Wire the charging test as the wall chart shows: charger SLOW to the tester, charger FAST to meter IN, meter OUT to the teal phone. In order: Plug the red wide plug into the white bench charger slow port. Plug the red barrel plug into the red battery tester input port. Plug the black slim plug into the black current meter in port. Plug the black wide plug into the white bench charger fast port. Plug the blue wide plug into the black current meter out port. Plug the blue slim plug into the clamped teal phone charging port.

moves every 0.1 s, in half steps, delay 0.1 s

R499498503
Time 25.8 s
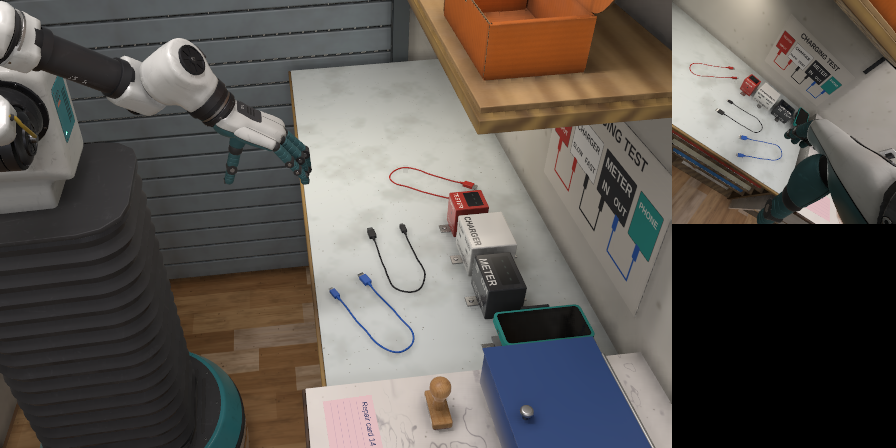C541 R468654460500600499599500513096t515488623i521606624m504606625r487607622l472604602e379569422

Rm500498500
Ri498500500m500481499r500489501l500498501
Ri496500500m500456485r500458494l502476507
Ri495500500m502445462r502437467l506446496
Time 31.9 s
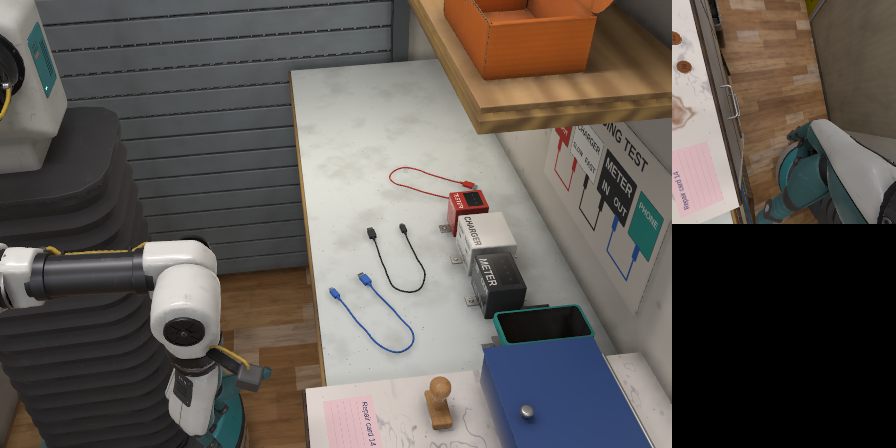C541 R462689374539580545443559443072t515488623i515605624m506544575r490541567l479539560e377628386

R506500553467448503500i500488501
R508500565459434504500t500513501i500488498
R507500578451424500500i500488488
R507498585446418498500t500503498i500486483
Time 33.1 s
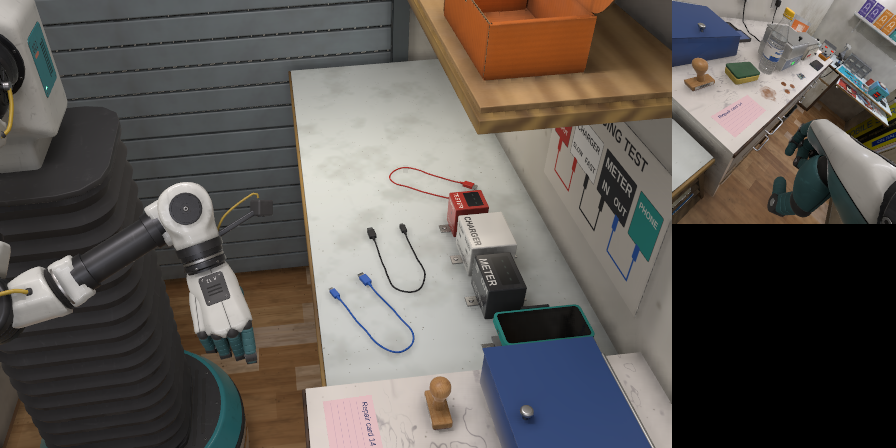C541 R462690402512599504533500405018t517523607i517569608m506544574r490541566l479539560e373667404

Rt500503499m501500500
Rt500505499i500497499m500500499
R499496504t501503500i500501500m499500500r500500501
R501494508
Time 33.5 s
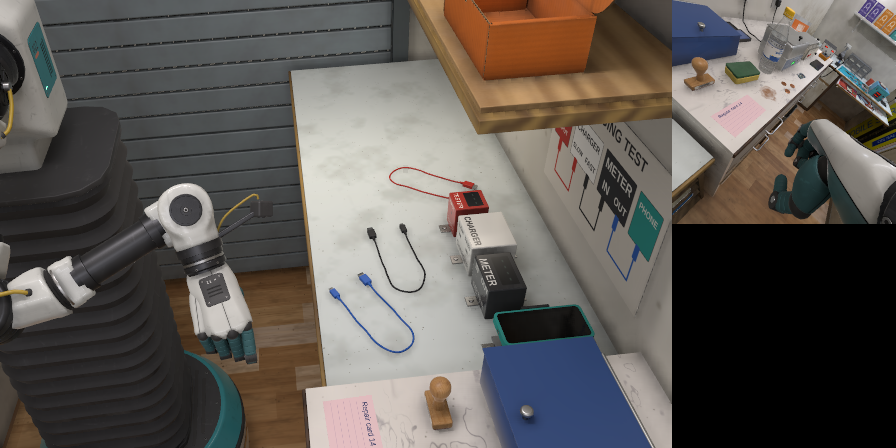C541 R462691402512599504533500405014t517526606i518565607m507544574r490540565l479539559e373667404

Rm500500501
hold
hold
hold
B502502504
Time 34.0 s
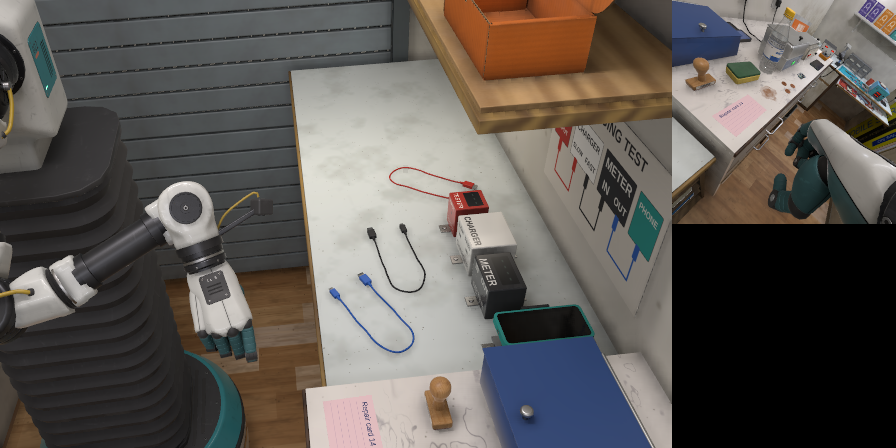C541 R462690402512599504533500405015t518525607i517568608m506544574r490540566l479539559e373668405

B508506511
B515511521
B521516530
B527522540
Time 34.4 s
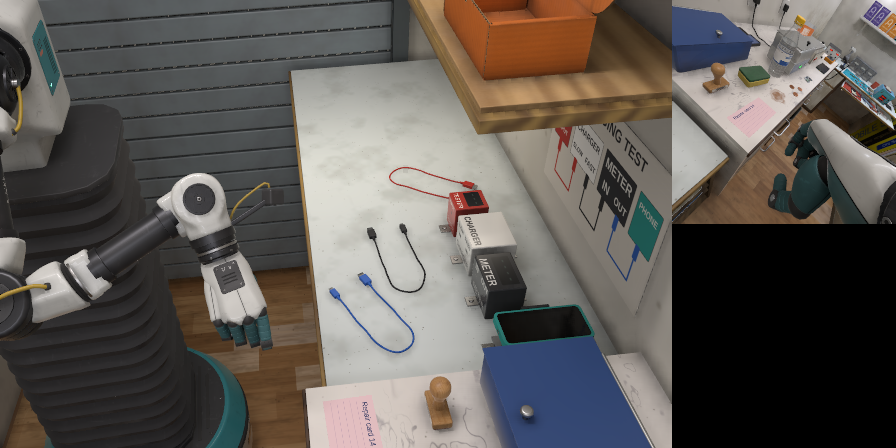C541 R468690410512599504536500407015t518525607i517568608m506544574r490540566l479539559e379668408

B533527549
B538531556
B542534562
B545538568
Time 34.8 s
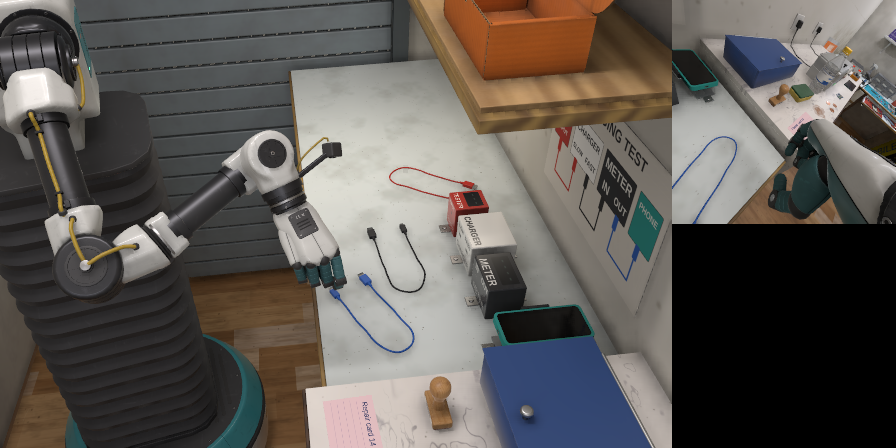C541 R495690441511599506549500413015t518525607i517568608m506544574r490540566l479539559e404669425

B548541573
B550543576
B552544578
B551544578
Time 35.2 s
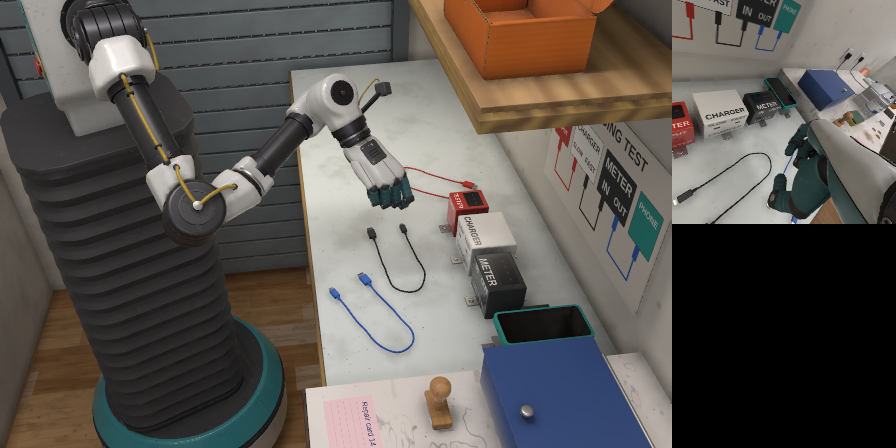C541 R523690493509599508566500425015t518525607i517568608m506544574r490540566l479539559e437668457

B551543577
B550543576
B547540572
B545538568
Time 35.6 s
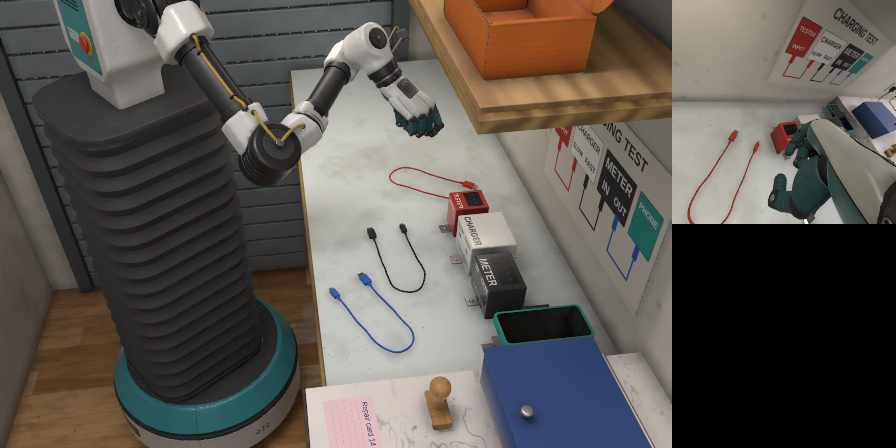C541 R541690552507599510581500441015t518525607i517568608m506544574r490540566l479539559e464668497

B542534562
B537530554
B532526548
B526521539
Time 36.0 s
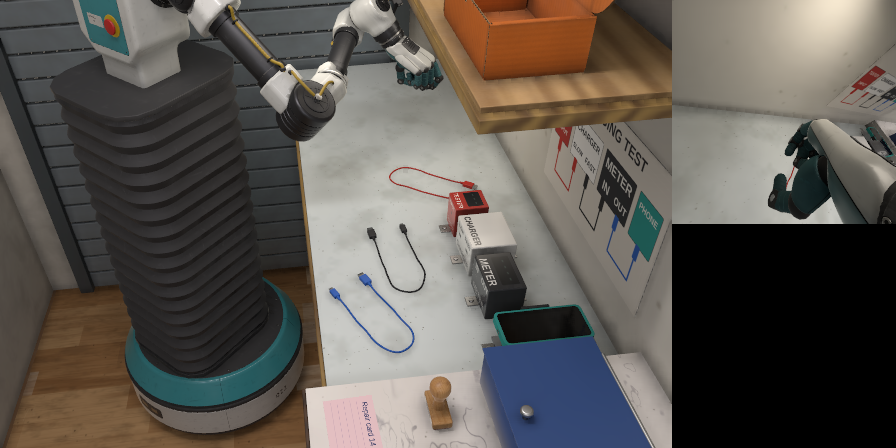C541 R545690600505599511590500456015t518525607i517568608m506544574r490540566l479539559e480668534

B520516530
B513511520
B507505510
hold
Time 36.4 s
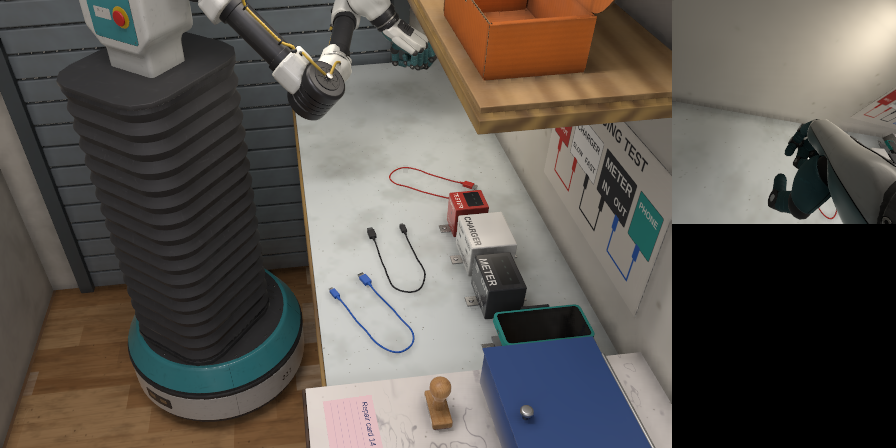C541 R544690622505599511593500463015t518525607i517568608m506544574r490540566l479539559e485667554

hold
hold
hold
hold
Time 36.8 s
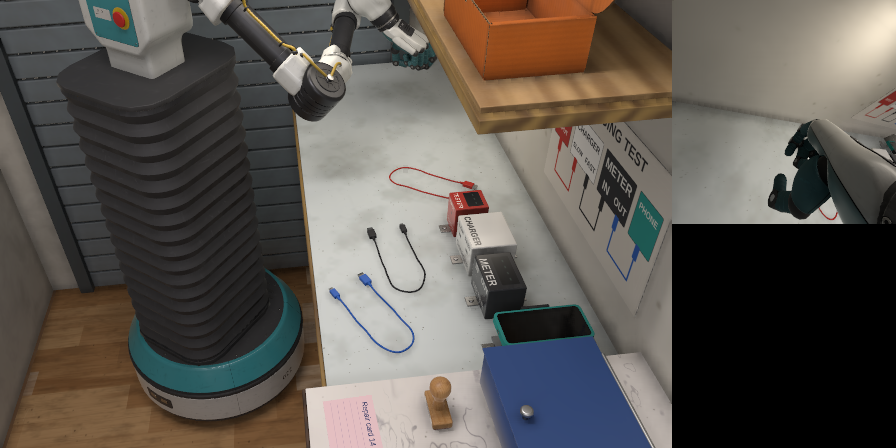C541 R544690621504599511593500463015t518525607i517568608m506544574r490540566l479539559e485668555

hold
hold
hold
R507506483498512501500
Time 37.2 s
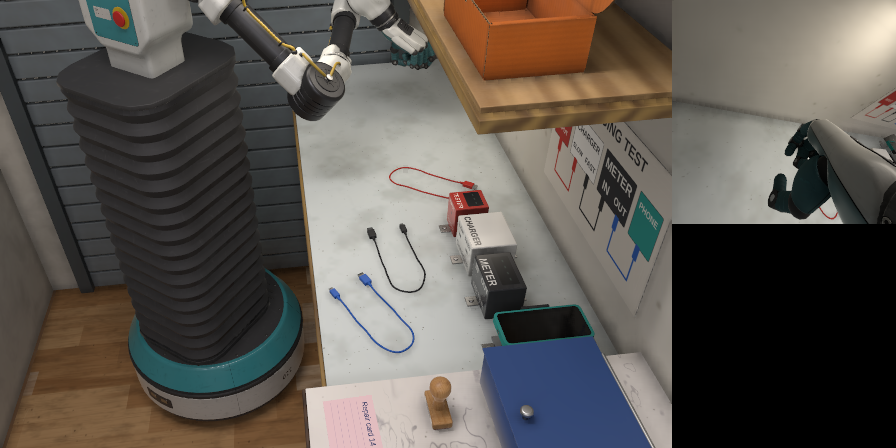C541 R544690621505599511593500463015t518525607i517568608m506544574r490540566l479539559e485668556

R516518462496526501500
R529532437494544502500
R536542417494556502500
R543550400494568500500
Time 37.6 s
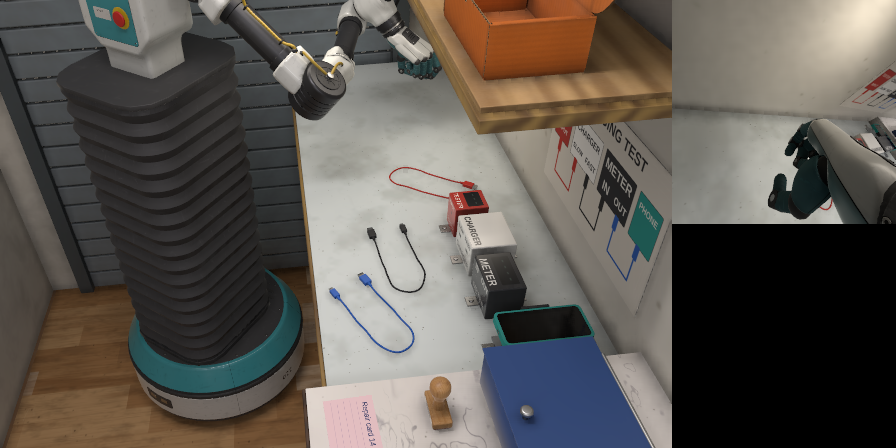C541 R548695613506600508584500445015t518525607i517568608m506544574r490540566l479539559e485666554

R546552390493572498500
R547552386493574498500
R545550382495574498500
R543550381497574497500
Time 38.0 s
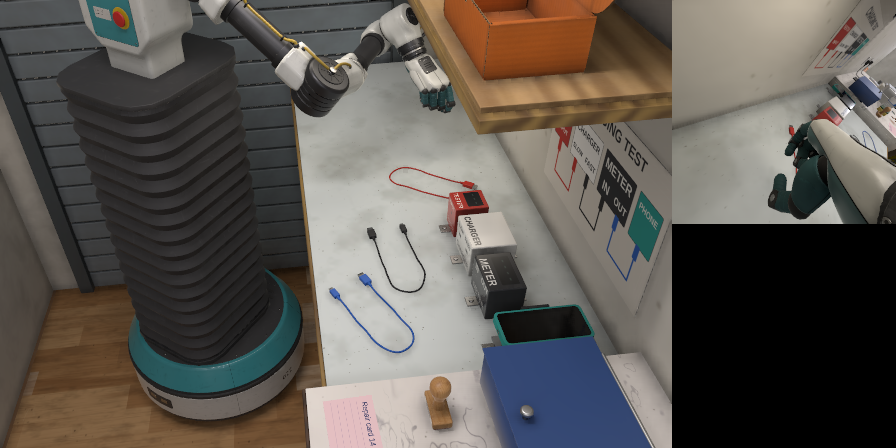C541 R558705591508600501549497413015t518525607i517568608m506544574r490540566l479539559e487663551

R543548381499574496500
R541546382501574496500
R536544387502570495500
R527546403505558496500
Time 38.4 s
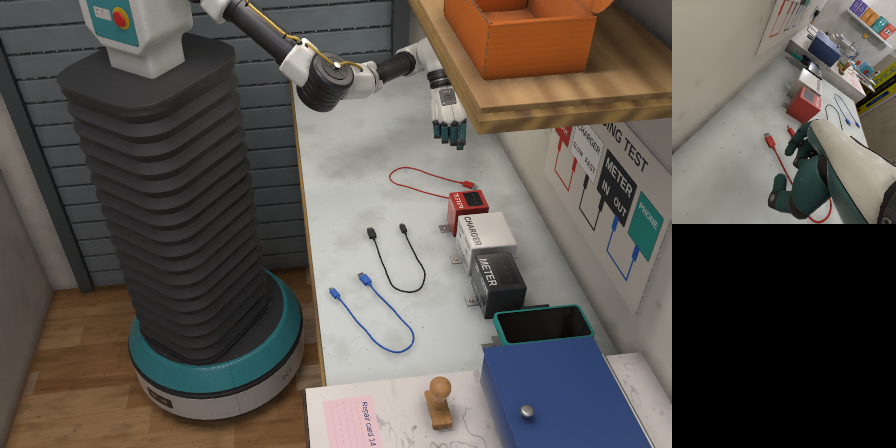C541 R567715567510599497501496400015t518525607i517568608m506544574r490540566l479539559e490661554

R520548425505544496500
R508548457503526497500
R501544485
R496528499
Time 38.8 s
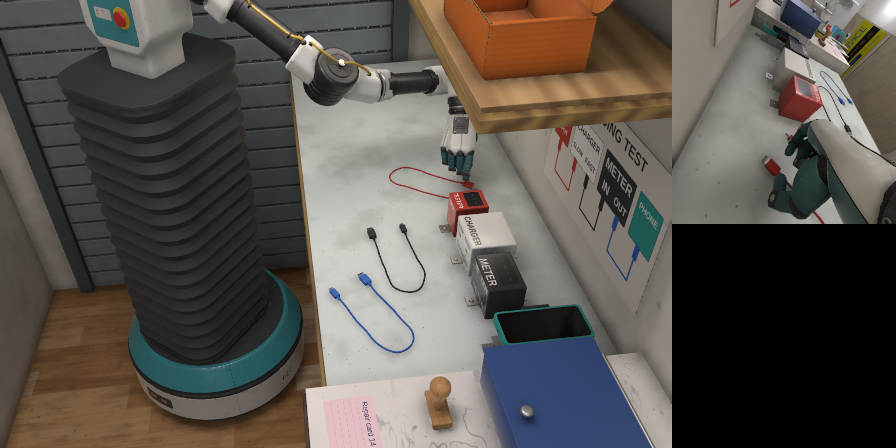C541 R571725553511599497474500404015t518525607i517568608m506544574r490540566l479539559e492663562

hold
R496498501499500498500
hold
hold
R497504497500504500500
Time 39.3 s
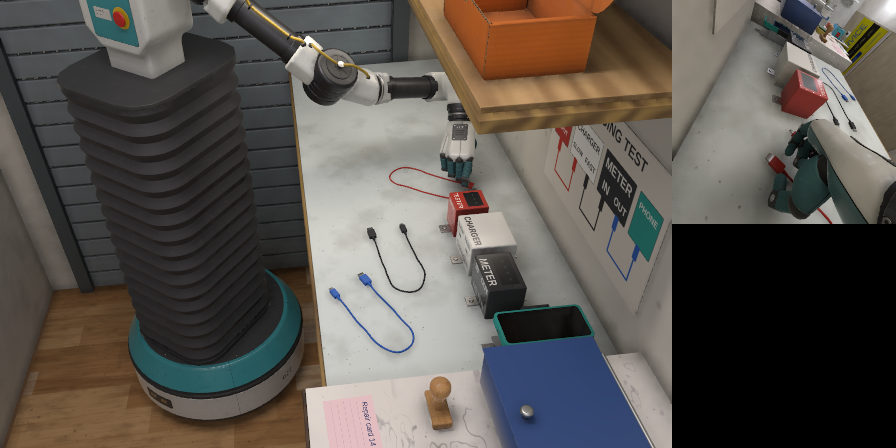C541 R571728553512599497474500404015t518525607i517568608m506544574r490540566l479539559e492665566

R495512493500506500500
R495518493
R495518498500502500500
R496514501
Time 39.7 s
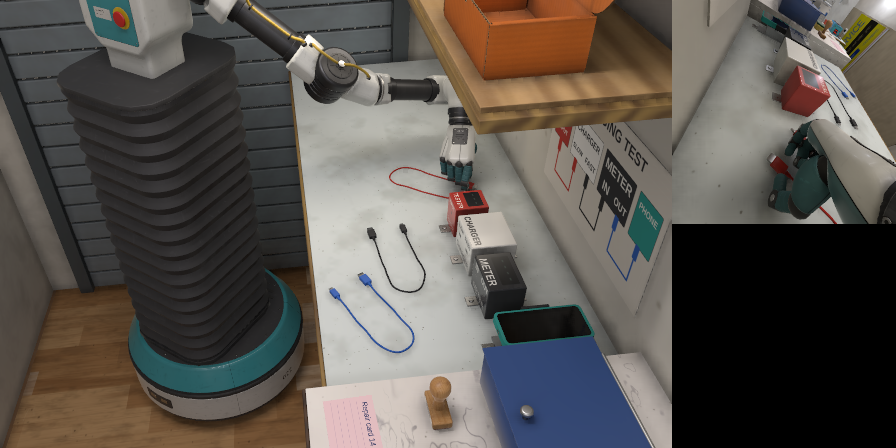C541 R570730552511599496471500404015t518525607i517568608m506544574r490540566l479539559e493665568

R494510502
hold
hold
Rt500505500i500495500
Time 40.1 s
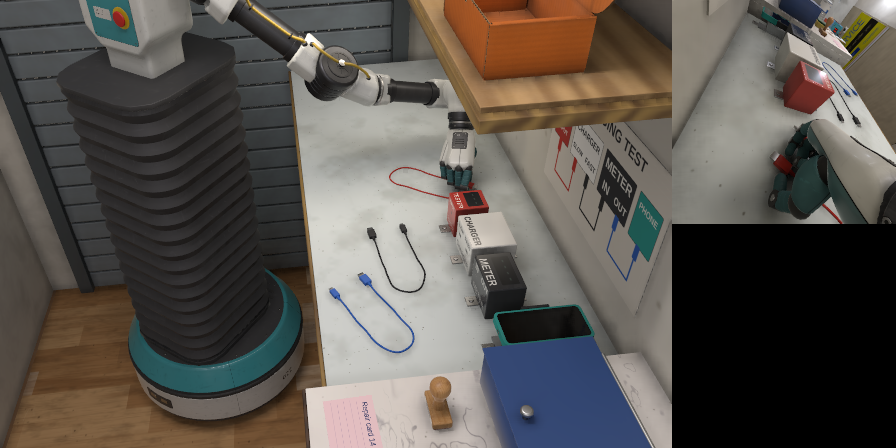C541 R571733552512599496471500404015t517526606i517568607m506544574r490540566l479539559e493666571

hold
hold
Ri500496500
Ri500496501
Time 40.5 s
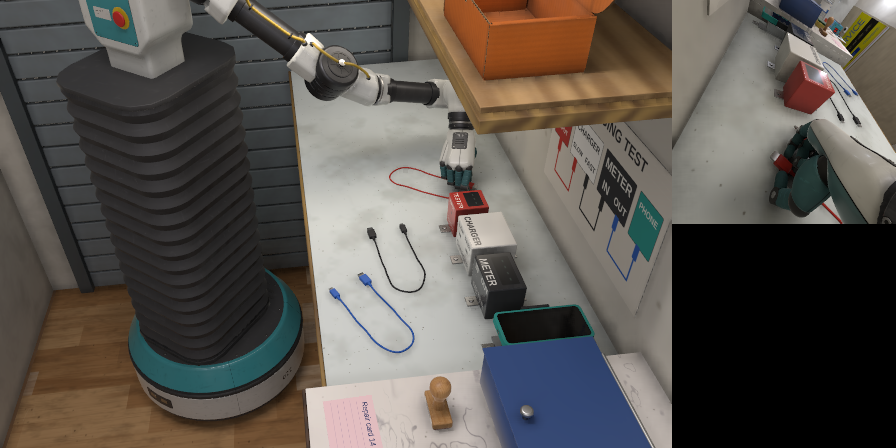C541 R571733552512599497471500404009t517529606i518564607m506544574r490540566l479539559e493666572

Rt500502501i500496501
Rt500503500i500496500
Rt500499500i500498500
Rt501506497i501494497m500500499r500500499
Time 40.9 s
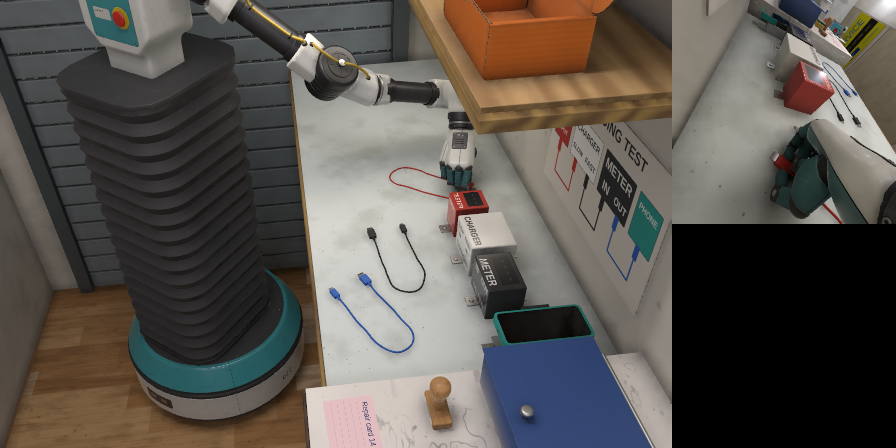C541 R571733552512599496471500404006t517531606i518561608m506544574r490540566l479539559e493666571

Rt501512494i502488493m500500497r500500497l500500498
Rt502518491i503484490
Ri503485491m500500497r500500497l501500497
Rt502518491i503483491m500500497r500500497
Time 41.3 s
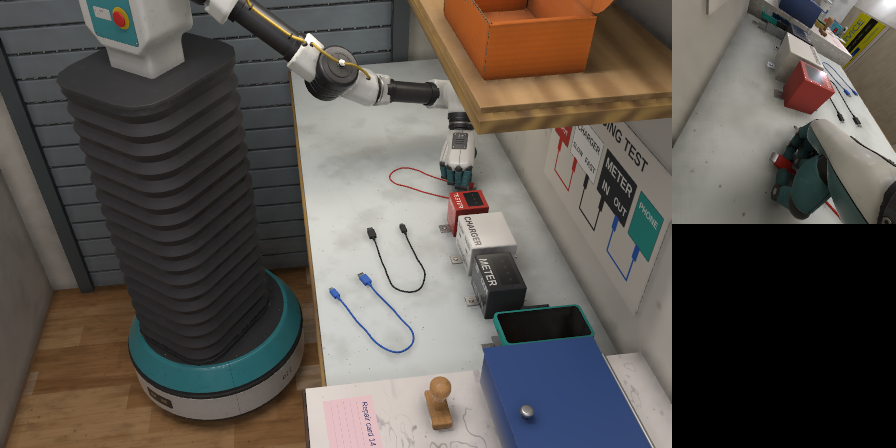C541 R571733552512599496471500404004t517532606i518560607m506544572r490540564l479539558e493666572

Rm500500497l501501498
Ri502483490m500500497r500500497l500500498
hold
Rm500500497r500500497l500500498
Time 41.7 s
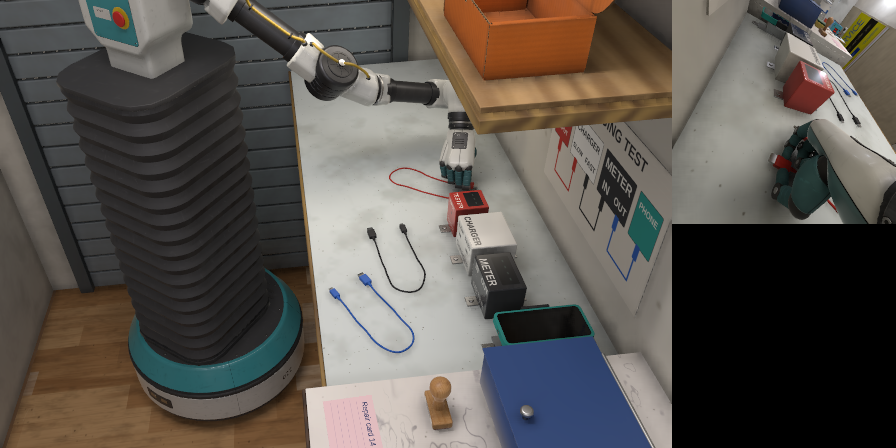C541 R571733552512599496471500404003t517533606i520559608m506544568r491540561l479540555e493666572

hold
R494498502t503517490m500500497r499501498l500501498
R494482502
R497464503499498498500
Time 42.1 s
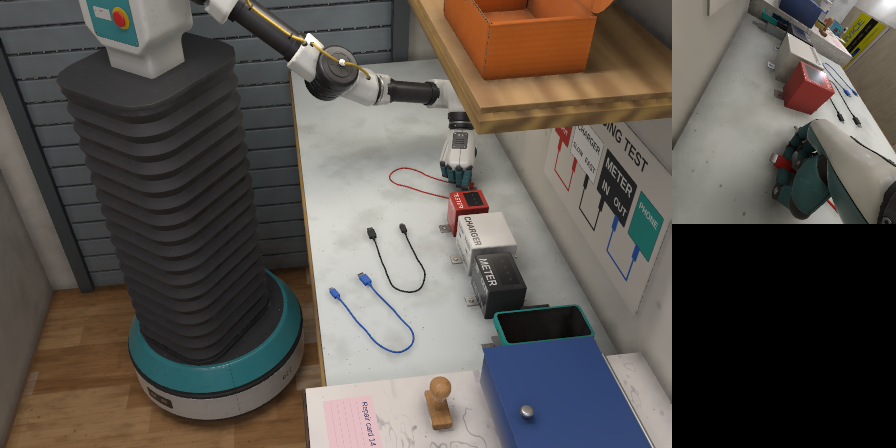C541 R571733552512599496471500404004t517533606i518560608m506544565r490540558l479540553e493666572

R499446515495488493500m500501498r500501499l500501499
R496440537490474491500t502513493i503486492
R498440571490452491500t502509496i502490495r500501498l500501499
R501442599490434491500t502509495m500501499r500501499
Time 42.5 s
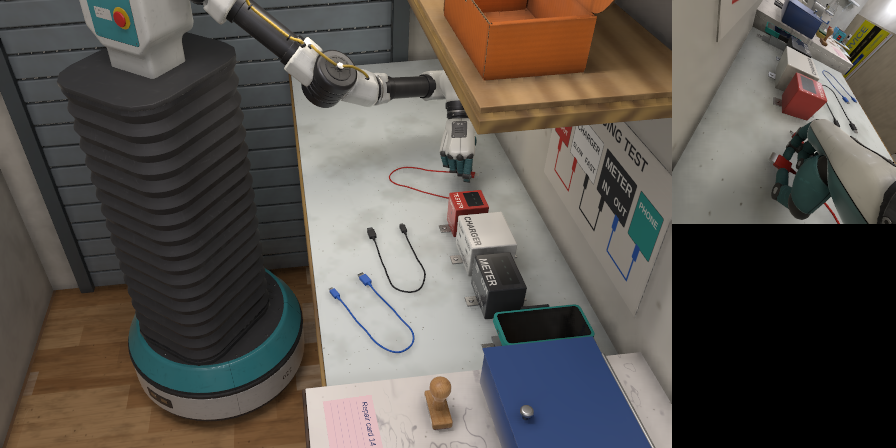C541 R571725555515599494478498402004t517533606i518560608m506545563r490542557l478541551e491665562

R510440617497422497500t502511494i503488493
R517438626499418504500t502513493i503487492r500501500
R524434623502420512500t502515492i502485491m500500501
R526438614505424513500t503516491i499484489
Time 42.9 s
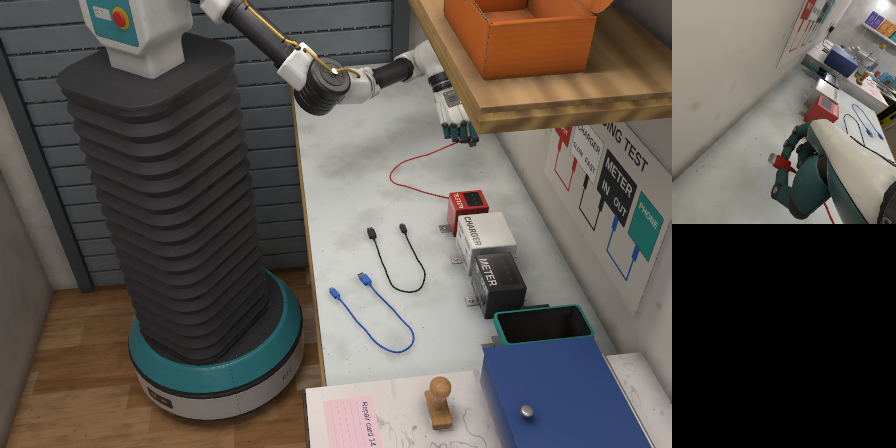C541 R573714576519598499526494404004t518533606i523559608m506546562r490542556l478542551e488666558

R521448590504438511500t504517490
R513460567503452508500t504515491i502484490
R505476538501474504500t502515491i503485491
Rt501510494i502490494m500500499r500501499
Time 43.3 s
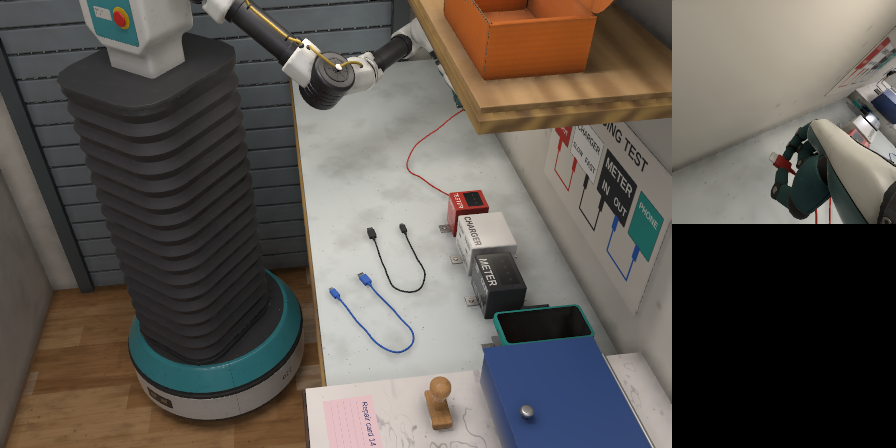C541 R577705595510599507564499423004t518533607i518559608m506545563r490543556l478542551e491665562

Rt501507496i501492496
R497498499502500499500i501492495
hold
hold
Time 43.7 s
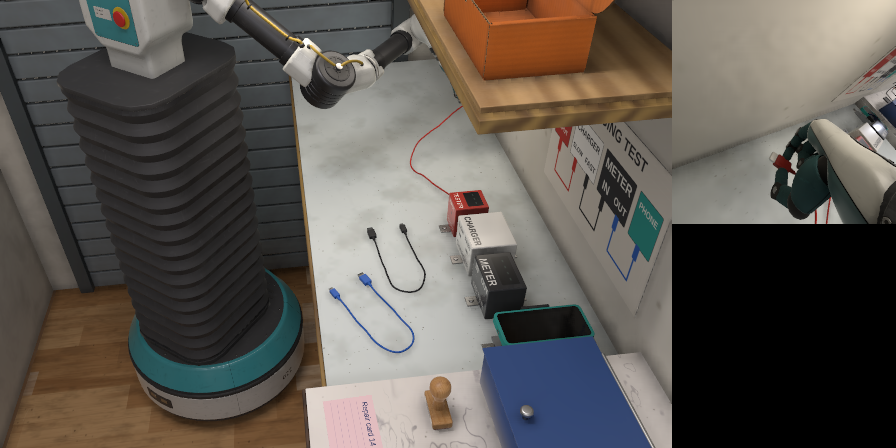C541 R577703597509599508568500426004t518533607i518559608m506545562r490544555l478542551e491665562

R498496501
B500500497
B500500488
B500500475
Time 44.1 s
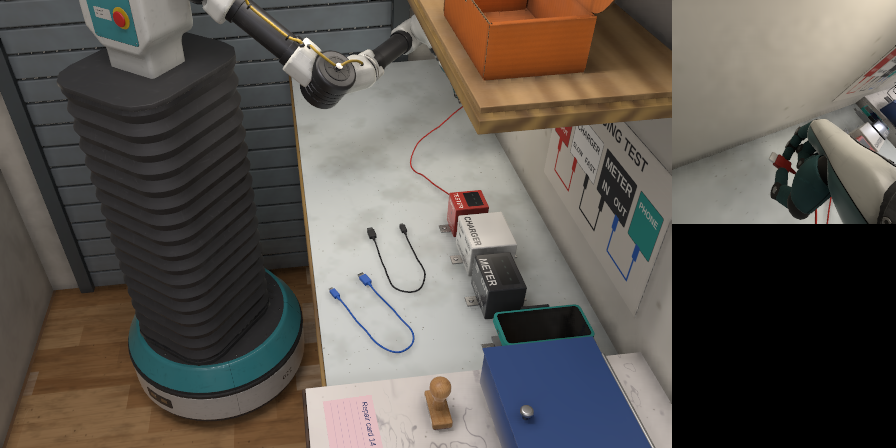C541 R577703597509599508567500426004t518533606i519559608m506545562r490544555l478542551e491665562

B501500461
B501500448
B501499438
B501499430
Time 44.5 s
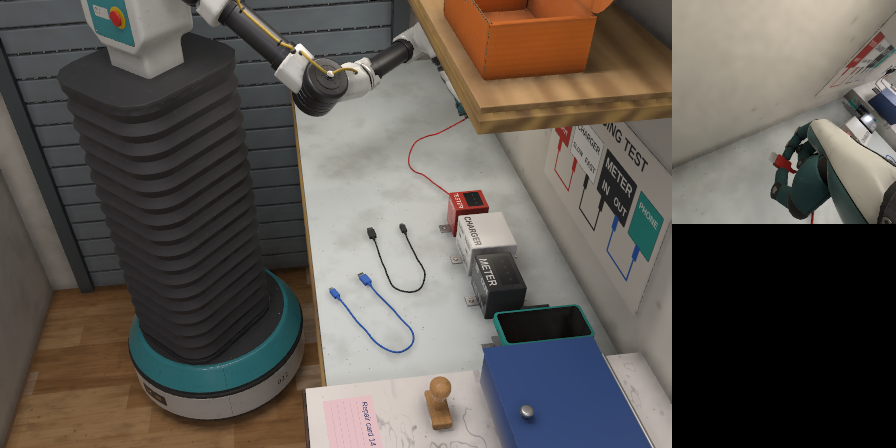C541 R575704578510599507560500420004t518533606i519559608m506545562r490544555l478542551e486665552

B501499423
B501500421
B501500420
B501500422
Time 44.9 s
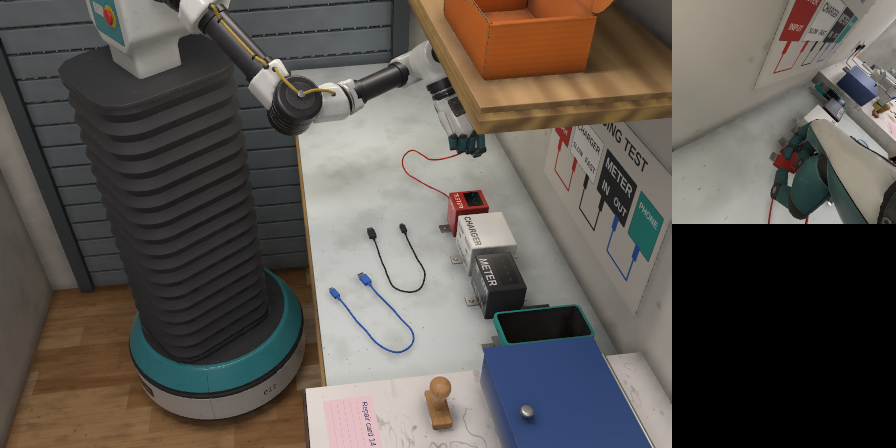C541 R565704540511599505541500409004t518533606i519559608m506545562r490544555l478542551e472664533

B501499427
B501499435
B501499443
B500500456
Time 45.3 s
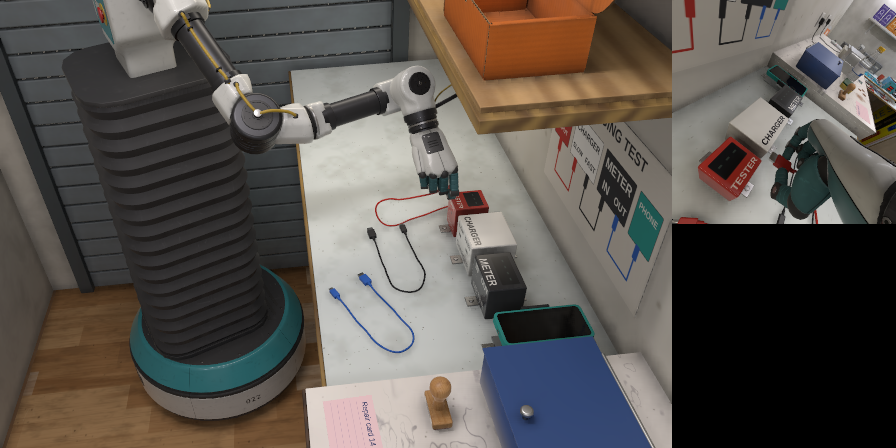C541 R547703505512599503521500402004t518533606i519559608m506545562r490544555l478542551e455664518

B500500468
B500500483
R499496503498500501500
hold
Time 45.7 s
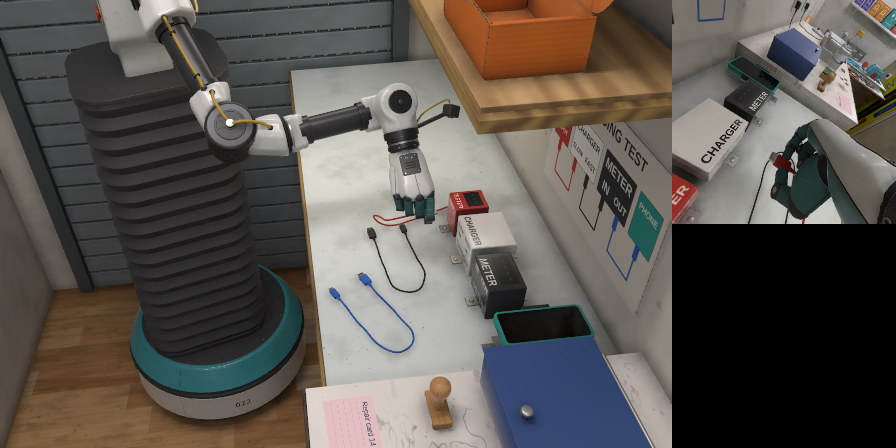C541 R536703490512599502512500401004t518533606i519559608m506545562r490544555l478542551e446664512

hold
hold
hold
hold
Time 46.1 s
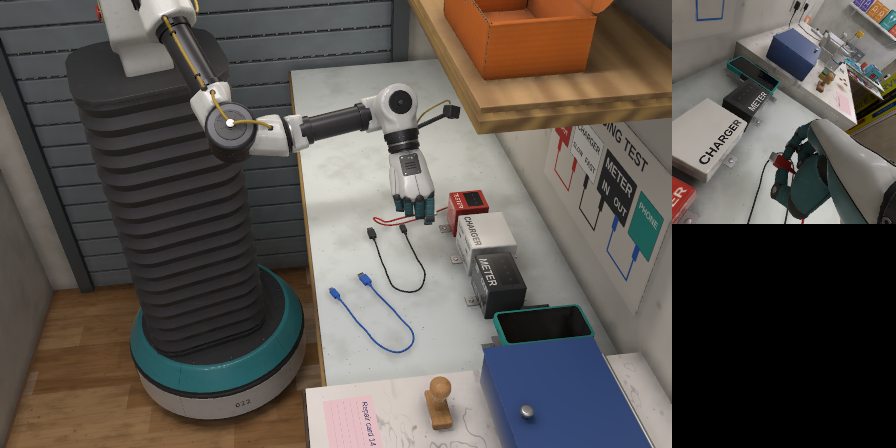C541 R537704490512599501512500401004t518533606i519559608m506545562r490544555l478542551e446665512

hold
hold
hold
hold
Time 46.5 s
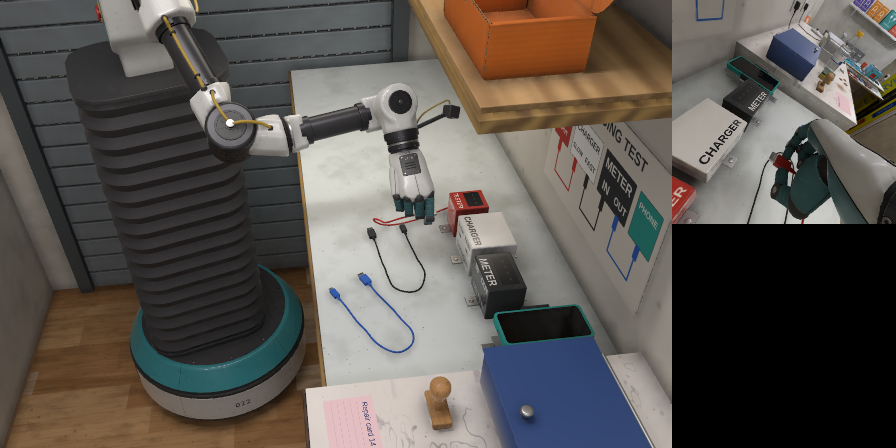C541 R537703490512599501512500401004t518533606i519559608m506545562r490544555l478542551e446665512

hold
hold
hold
hold
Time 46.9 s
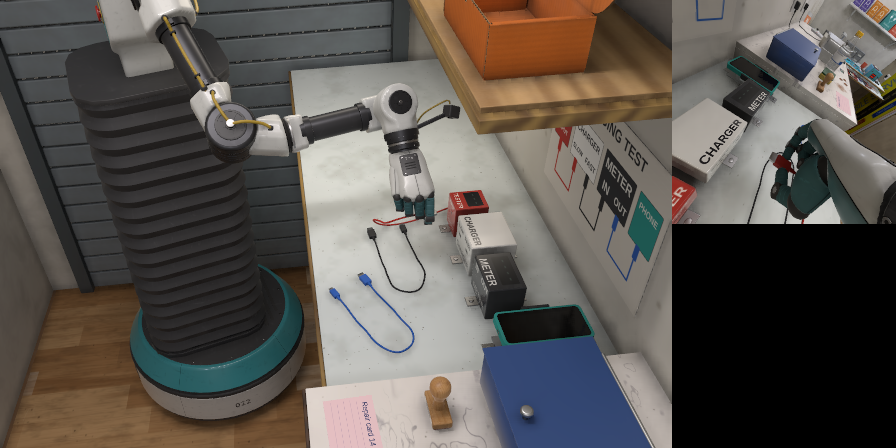C541 R537704490512599501512500401004t518533606i519559608m506545562r490544555l478542551e446665512

hold
hold
hold
hold
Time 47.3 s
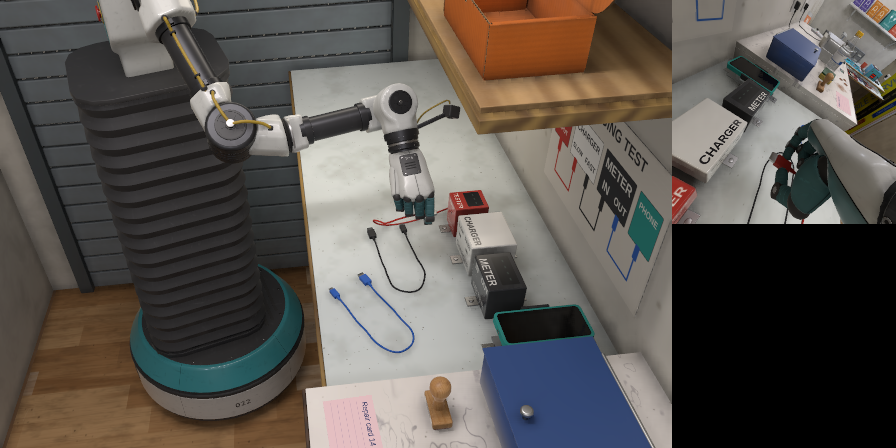C541 R537704490512599501512500401004t518533606i519559608m506545562r490544555l478542551e446665512

hold
hold
hold
hold
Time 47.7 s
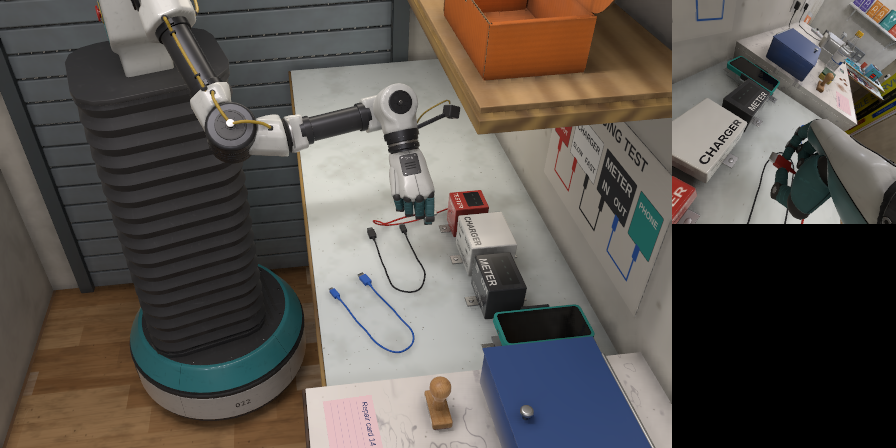C541 R537704490512599501512500401004t518533606i519559608m506545562r490544555l478542551e446665512

hold
hold
hold
hold
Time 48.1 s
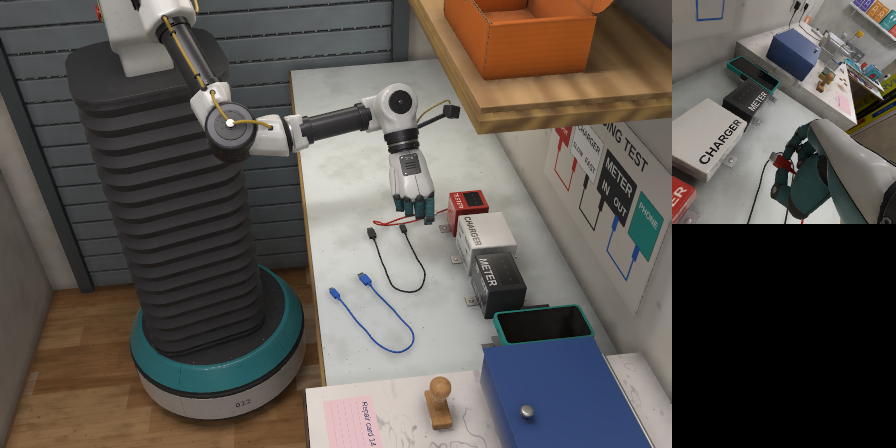C541 R537704490512599501512500401004t518533606i519559608m506545562r490544555l478542551e446665512

hold
hold
hold
R506518506500498500500
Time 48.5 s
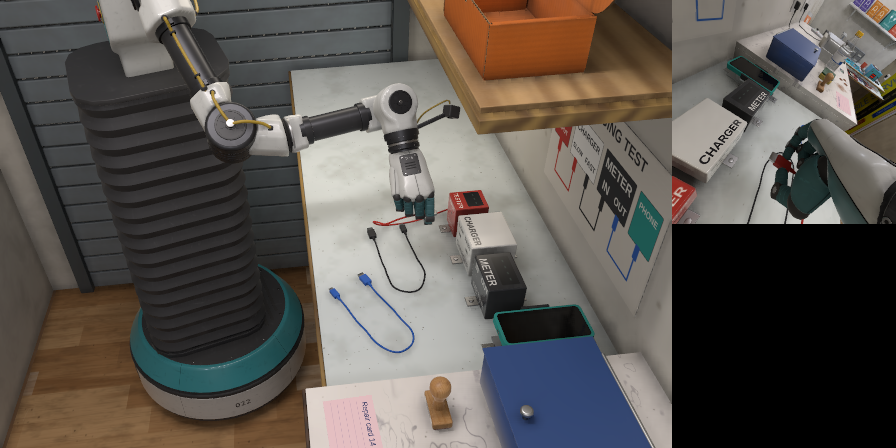C541 R537704490512599501512500401004t518533606i519559608m506545562r490544555l478542551e446665512

R517542513500496500500
R533566522500492500500
R545572524500492500500m500500501
R542568523498492501500t500509495i501490494
